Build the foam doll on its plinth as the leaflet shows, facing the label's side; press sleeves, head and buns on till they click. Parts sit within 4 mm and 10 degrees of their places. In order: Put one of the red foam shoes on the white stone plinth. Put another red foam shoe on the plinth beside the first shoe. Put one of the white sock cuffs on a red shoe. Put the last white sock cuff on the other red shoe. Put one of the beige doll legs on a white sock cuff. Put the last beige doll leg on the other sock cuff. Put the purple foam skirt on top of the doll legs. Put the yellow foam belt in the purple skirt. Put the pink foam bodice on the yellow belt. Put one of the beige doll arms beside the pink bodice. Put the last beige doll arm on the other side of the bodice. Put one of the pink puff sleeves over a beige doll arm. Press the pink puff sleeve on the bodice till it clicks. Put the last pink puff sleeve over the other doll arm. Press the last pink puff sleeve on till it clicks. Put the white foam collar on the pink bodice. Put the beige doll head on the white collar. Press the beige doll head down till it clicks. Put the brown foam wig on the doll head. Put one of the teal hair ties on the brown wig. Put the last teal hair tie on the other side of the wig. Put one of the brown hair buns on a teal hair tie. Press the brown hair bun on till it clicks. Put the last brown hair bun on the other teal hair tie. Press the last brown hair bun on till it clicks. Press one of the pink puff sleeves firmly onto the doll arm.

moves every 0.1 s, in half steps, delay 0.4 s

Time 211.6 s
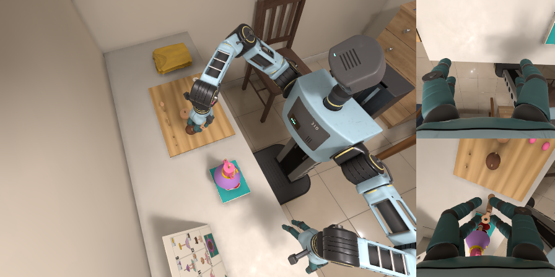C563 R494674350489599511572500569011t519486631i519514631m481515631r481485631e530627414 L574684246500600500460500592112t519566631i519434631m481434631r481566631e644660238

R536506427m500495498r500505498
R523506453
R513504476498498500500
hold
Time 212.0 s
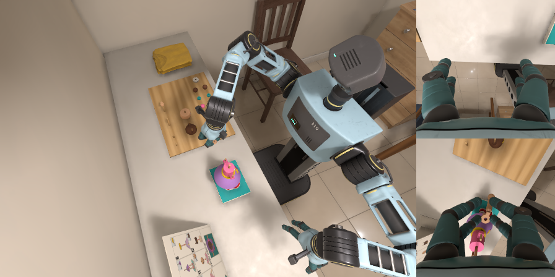C563 R504674333490599511572500569011t519486631i519514631m481515631r481485631e532627400 L574684246500600500460500592112t519566631i519434631m481434631r481566631e644660238

Rr500506498
hold
hold
hold
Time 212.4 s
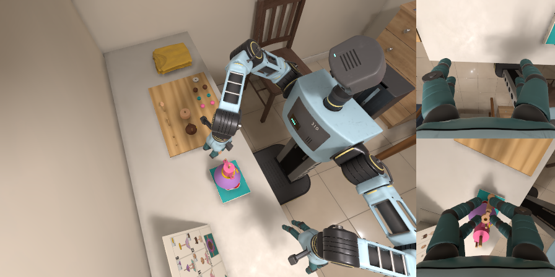C563 R507675327490599510572500570011t519486631i519514631m481514631r481485631e533627395 L574684246500600500460500592112t519566631i519434631m481434631r481566631e644660238

hold
R500498504
Rm500494498
hold
Rr500507498
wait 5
R514502492
R527506481500498500500
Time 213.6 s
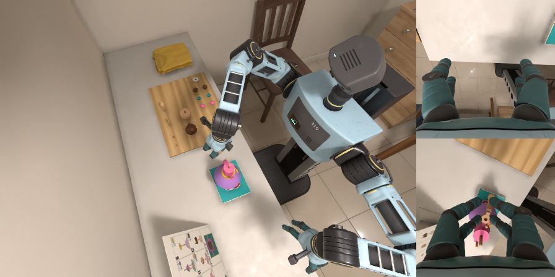C563 R506675327490599510572500570011t519486631i519514631m481514631r481486631e533628395 L574684246500600500460500592112t519566631i519434631m481434631r481566631e644660238

R535508471500496500500
R535508469
R525510479
R514514490r500507498
R506520500m500493498
R502522502
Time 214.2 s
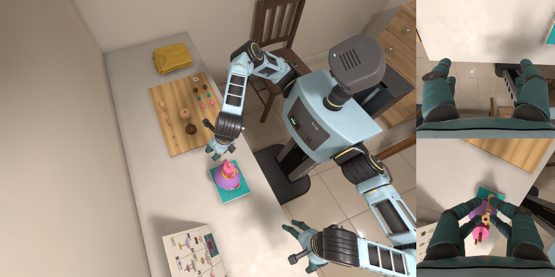C563 R510676323490599510571500571011t519486631i519514631m481514631r481486631e535628392 L574684246500600500460500592112t519566631i519434631m481434631r481566631e644660238

R502522504
R502522502
hold
Rr500508498
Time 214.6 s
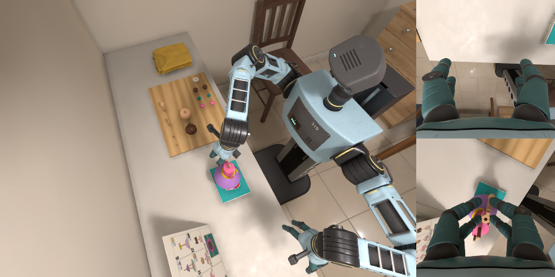C563 R512678321490599510570500571011t519486631i519514631m481514631r481486631e534628391 L574684246500600500460500592112t519566631i519434631m481434631r481566631e644660238

hold
Rm500493497
hold
hold
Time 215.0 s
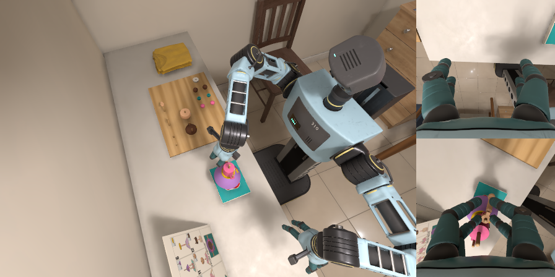C563 R512681321490599510570500571011t519486631i519514631m481514631r481486631e534629391 L574684246500600500460500592112t519566631i519434631m481434631r481566631e644660238

hold
Rr500508497
Rt500492500i500508500m500501498r500499497
Rm500503498r500497497
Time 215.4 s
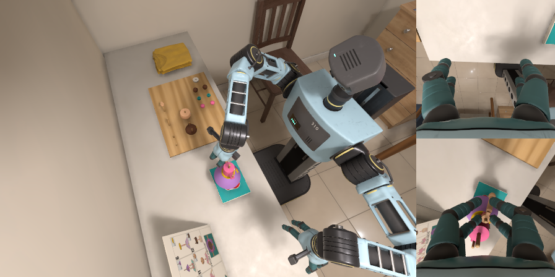C563 R512682321490599510570500571011t519486631i519514631m481514631r481486632e534629391 L574684246500600500460500592112t519566631i519434631m481434631r481566631e644660238

Rt500493500m500504498r500496497
Ri500504500m500504499r500495499
Rm500505501r500495501
Rm500504502r500496502
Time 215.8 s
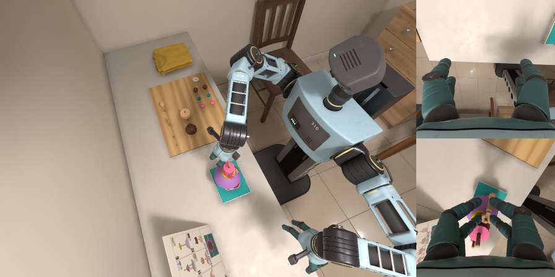C563 R512682321490599510570500571017t519483631i519516631m481515630r481485631e534629391 L574684246500600500460500592112t519566631i519434631m481434631r481566631e644660238

R502490504r500497502
R502470504
R500440508
R496408514e524476493
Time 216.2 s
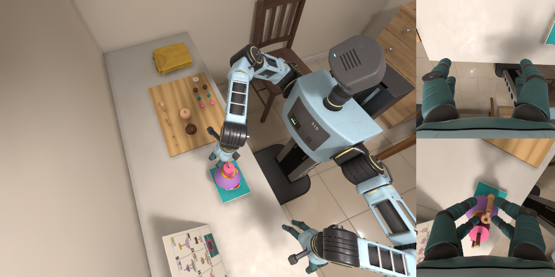C563 R512682321490599510570500571028t519478631i519522631m481521630r481480630e534629391 L574684246500600500460500592112t519566631i519434631m481434631r481566631e644660238

R487406540
R472430575
R455464609
R442492628502500502500
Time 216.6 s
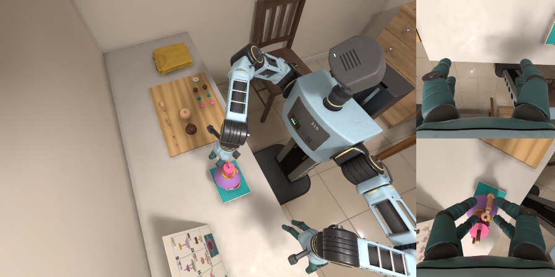C563 R512676321490599510570500571028t519478631i519522631m481522631r481478631e535627391 L574684246500600500460500592112t519566631i519434631m481434631r481566631e644660238

R432512632504500502500
R426526626506500504500e481510594
R419536618510500506500
R413546610512500510500
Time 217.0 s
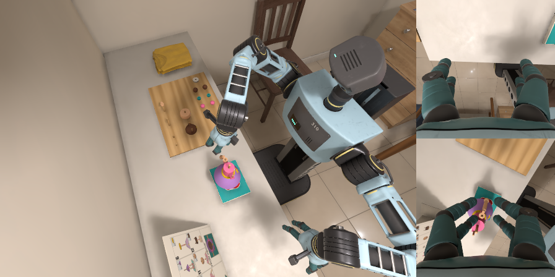C563 R507666332490599509570501571028t519478631i519522631m481522631r481478631e534624402 L574684246500600500460500592112t519566631i519434631m481434631r481566631e644660238

R409554603514502512500
R407558599514502512500
R405560597514502512500
R405558597514502512500
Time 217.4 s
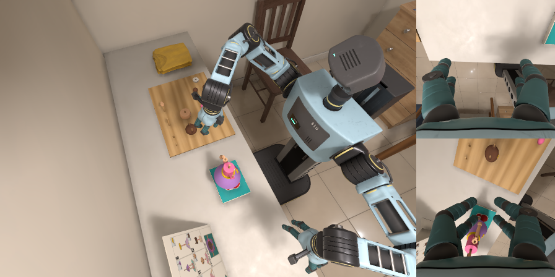C563 R495670352487598512570500571028t519478631i519522631m481522631r481478631e531626417 L574684246500600500460500592112t519566631i519434631m481434631r481566631e644660238

R405558597514500514500
R403560597514500514500
R403560597514500514500
R403560597512502514500e479546525
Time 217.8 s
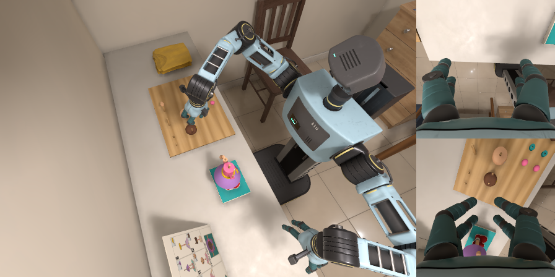C563 R480678367482596519571500570028t519478631i519522631m481522631r481478631e529631424 L574684246500600500460500592112t519566631i519434631m481434631r481566631e644660238

R405558597512502514500e477556525
R405558597514500514500e477556519
R405560595514500514500
R407562593514500514500
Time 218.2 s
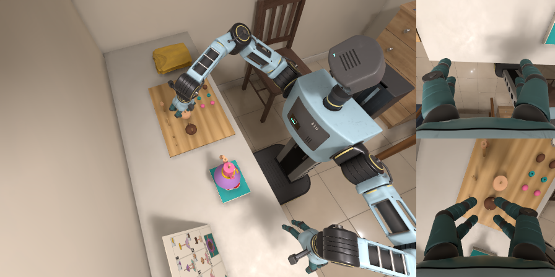C563 R465688383476594526571499570028t519478631i519522631m481522631r481478631e526637429 L574684246500600500460500592112t519566631i519434631m481434631r481566631e644660238

R411564588512500512500e482554501
R418564584508500510500
R430560572506500508500
R446552556
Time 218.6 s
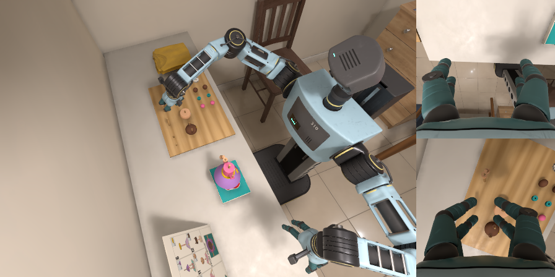C563 R449697398470590532572500570028t519478631i519522631m481522631r481478631e523645431 L574684246500600500460500592112t519566631i519434631m481434631r481566631e644660238

R467536537
R483520520
hold
hold
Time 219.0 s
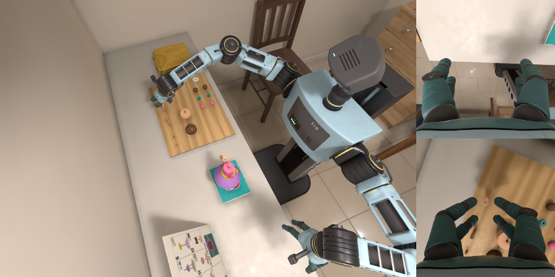C563 R436707410467587535572499569028t519478631i519522631m481522631r481478631e520653431 L574684246500600500460500592112t519566631i519434631m481434631r481566631e644660238

hold
hold
hold
hold
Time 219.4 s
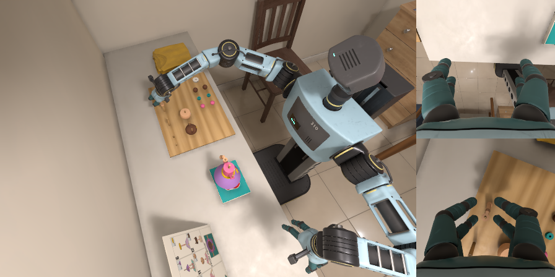C563 R433710414465587536572500569028t519478631i519522631m481522631r481478631e519654430 L574684246500600500460500592112t519566631i519434631m481434631r481566631e644660238

R502500500
hold
hold
R502498500
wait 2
R502510500
R502520500
R502528500
R502526500
R502518500
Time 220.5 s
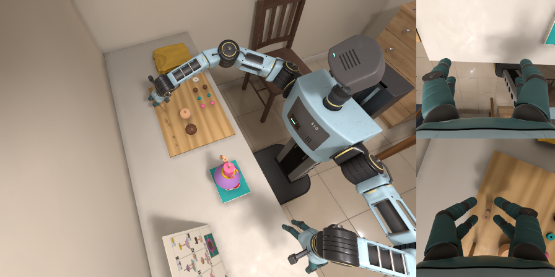C563 R433710413465587536572500569028t519478631i519522631m481522631r481478631e519655430 L574684246500600500460500592112t519566631i519434631m481434631r481566631e644660238

hold
hold
R504500502t500505500i500494500m500495500r500505500
hold
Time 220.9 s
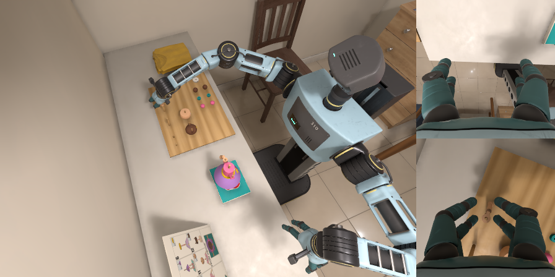C563 R433715413465587536572500569028t519478631i519522631m481522631r481478631e519656430 L574684246500600500460500592112t519566631i519434631m481434631r481566631e644660238

Rt500505500m500495500r500505500
Rt500505500i500495500m500495500r500505500
Rt500503499i500495499m500496499r500504499
Rt500510496i500485494m500486494r500514494
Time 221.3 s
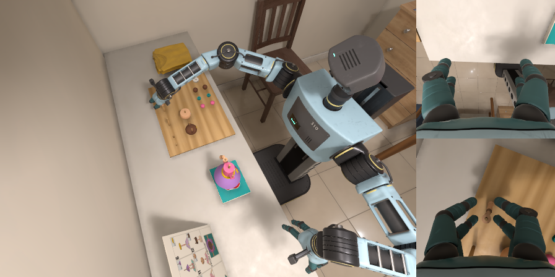C563 R433715413465587536572500569024t519480631i519520631m481520631r481480631e519656430 L574684246500600500460500592112t519566631i519434631m481434631r481566631e644660238

Rt500503499i500495498m500495498r500505498
Rt500508497i500488495m500487495r500513495
Rt500509496i500486493m500479491r500520491
Rt500496502i500507503m500500501r500500501
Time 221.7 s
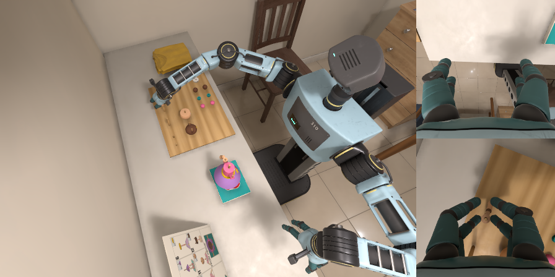C563 R433715413465587536572500569009t519487630i519512630m481515630r481485630e519656430 L574684246500600500460500592112t519566631i519434631m481434631r481566631e644660238

hold
Rr500499502
Rt500497501m500500501
hold
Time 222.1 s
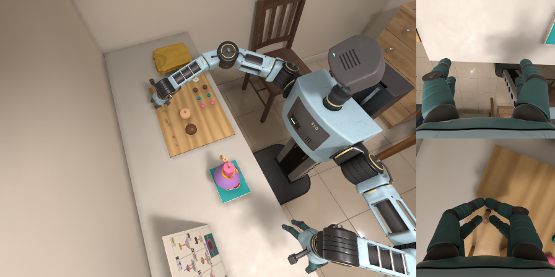C563 R433715413465587536572500569000t519492628i519505627m481513630r481487630e519656430 L574684246500600500460500592112t519566631i519434631m481434631r481566631e644660238

hold
hold
Rm500498499r500502499
R502492502
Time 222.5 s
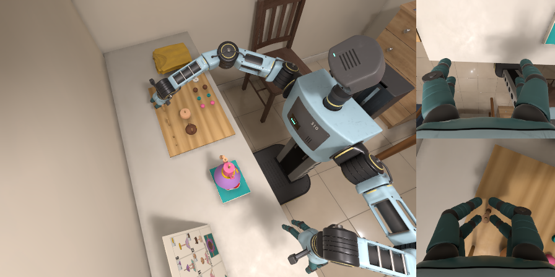C563 R433715413465587536572500569011t519486631i519513631m481515632r481485632e519656430 L574684246500600500460500592112t519566631i519434631m481434631r481566631e644660238

R502468502
R504434500500498500500m500497499r500502499
R510394492500490500500
R523376483500480500500
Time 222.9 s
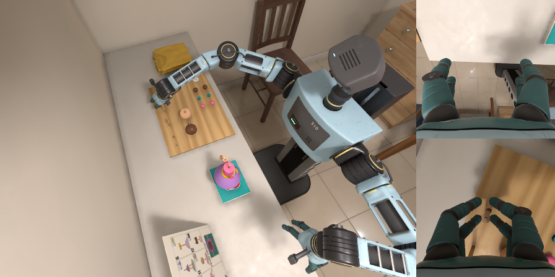C563 R433715413465587536572500569011t519486631i519514631m481515632r481485632e519656430 L574684246500600500460500592112t519566631i519434631m481434631r481566631e644660238

R537394469500464500500r500503499
R547426459500452500500m500497499
R555456452500442500500
R557470450500440500500r500503498
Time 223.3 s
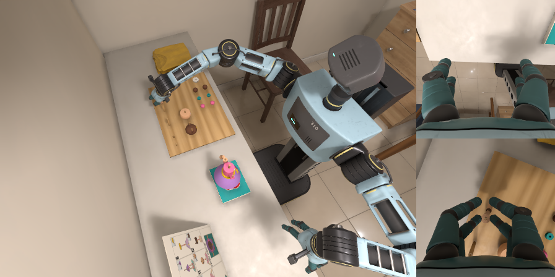C563 R434705413464587535570500571011t519486631i519514631m481515632r481485632e521651432 L574684246500600500460500592112t519566631i519434631m481434631r481566631e644660238

R560476448500438498500m500496498r500504498
R562478446500438498500
R562480446500438498500e525498541
R562480446500438500500e523498537
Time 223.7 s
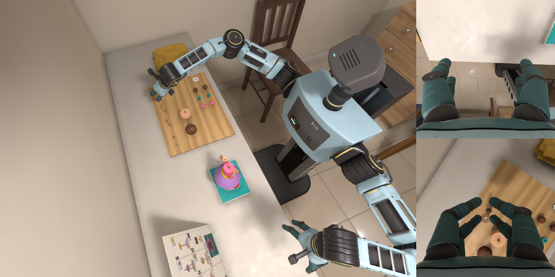C563 R442692405455586523546500589011t519486631i519514631m481515632r481485631e526647441 L574684246500600500460500592112t519566631i519434631m481434631r481566631e644660238

R562480446500438500500m500496499r500504499
R562480446500436498500
R564480446498436498500
R564480446498436498500
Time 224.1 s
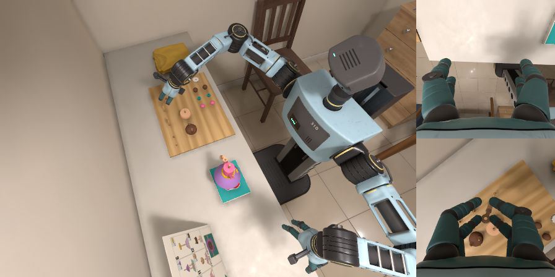C563 R451689396450586507514500599011t519486631i519514631m481515631r481485631e530647448 L574684246500600500460500592112t519566631i519434631m481434631r481566631e644660238

R564480446498438498500m500495499r500505499
R564478446500438498500
R564478446500438500500
R564480446500436500500
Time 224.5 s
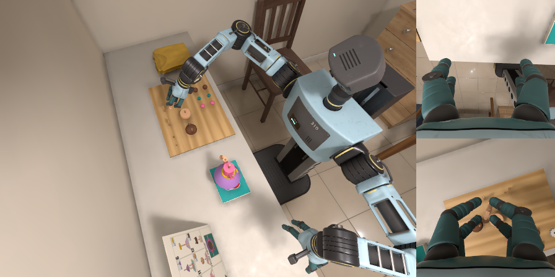C563 R460685387451586490480500598011t519486631i519514631m481515631r481485631e533648453 L574684246500600500460500592112t519566631i519434631m481434631r481566631e644660238

R564480448498436500500
R566480448498436498500m500495498
R566480448500438498500e500492496
R568478446500438498500r500506498
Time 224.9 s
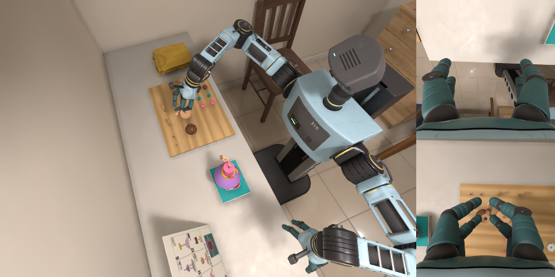C563 R469682379455586477452499588011t519486631i519514631m481515631r481485631e534649456 L574684246500600500460500592112t519566631i519434631m481434631r481566631e644660238

R566478446500438500500m500495498
R566478448498436500500
R565480450498436498500
R565480450498436498500m500494498
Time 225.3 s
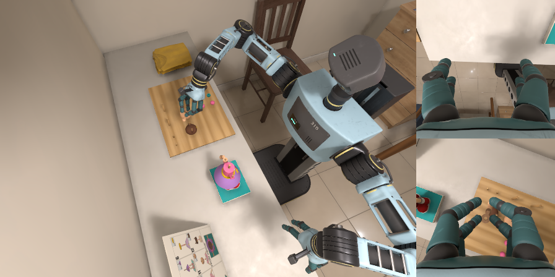C563 R479679370466587463426499567011t519486631i519514631m481514631r481485631e534649455 L574684246500600500460500592112t519566631i519434631m481434631r481566631e644660238

R568480448498436498500
R568480448500436498500
R567480450500438498500e483482464
R567480450500438498500
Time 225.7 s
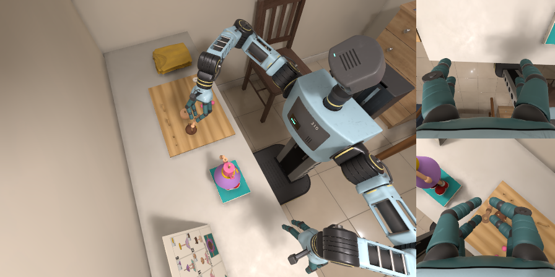C563 R489676362480587454408499538012t519486631i519514631m481514631r481485631e533648453 L574684246500600500460500592112t519566631i519434631m481434631r481566631e644660238

R567478452498438500500r500507497
R567478452498436500500
R565478452498438500500
R565480452500438498500
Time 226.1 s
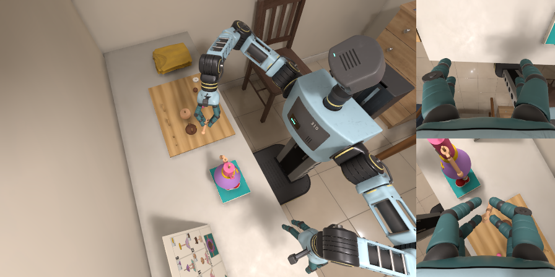C563 R500673353497587451400500505012t519486631i519514631m481514631r481485631e530645448 L574684246500600500460500592112t519566631i519434631m481434631r481566631e644660238

R565480452500438498500
R570480446500438498500
R576480426498440500500m500493498e483480409
R581482402498448500500e487474390
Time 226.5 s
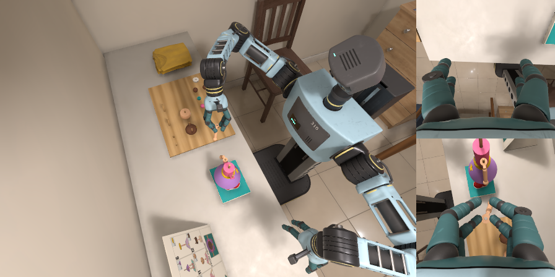C563 R512669345516587453406500467012t519486631i519514631m481515631r481486631e527643440 L574684246500600500460500592112t519566631i519434631m481434631r481566631e644660238

R582486374498462500500e494472370
R580492354498476500500e504476356
R575498342e514482348
R556506346498496500500m500493497r500507498e524492351
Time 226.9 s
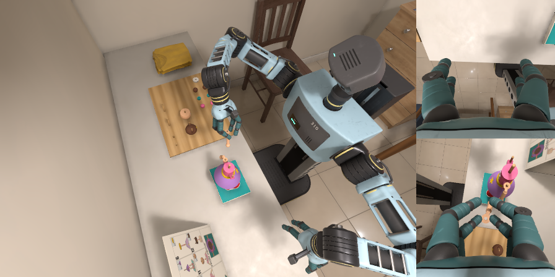C563 R522666336529587460419500441011t519486631i519514631m481515631r481486631e524640426 L574684246500600500460500592112t519566631i519434631m481434631r481566631e644660238

R520524367e524508371
R483538397
R456544433m500493497r500507498
R451540461
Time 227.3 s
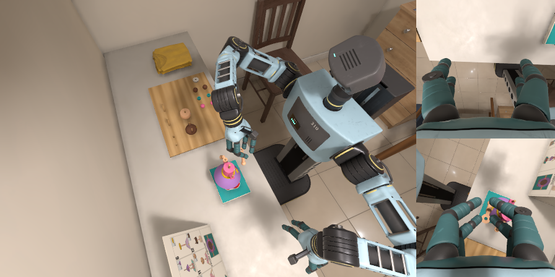C563 R534665313535587465429501430012t519486631i519514631m481515631r481486631e525637403 L574684246500600500460500592112t519566631i519434631m481434631r481566631e644660238

R462526483
Rm500493498
R492504500
hold
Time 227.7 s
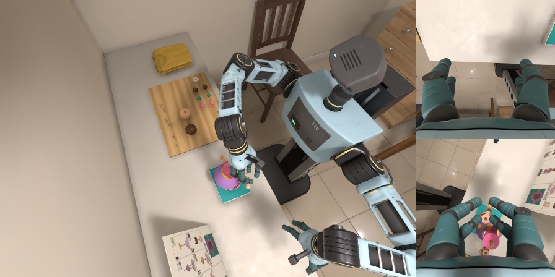C563 R532670296536587465429501429011t519486631i519514631m481514631r481485631e527640388 L574684246500600500460500592112t519566631i519434631m481434631r481566631e644660238

hold
hold
hold
Rr500508497
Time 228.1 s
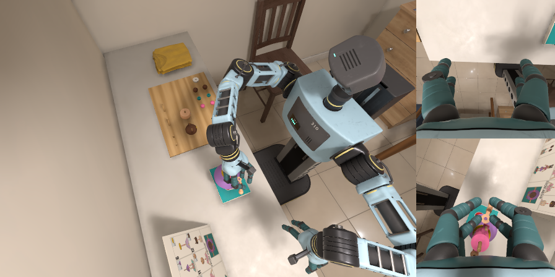C563 R529673295535587465429500430011t519486631i519514631m481514631r481485631e527642387 L574684246500600500460500592112t519566631i519434631m481434631r481566631e644660238

R500498506
Rm500492498
hold
R502498504
Rm500492497
hold
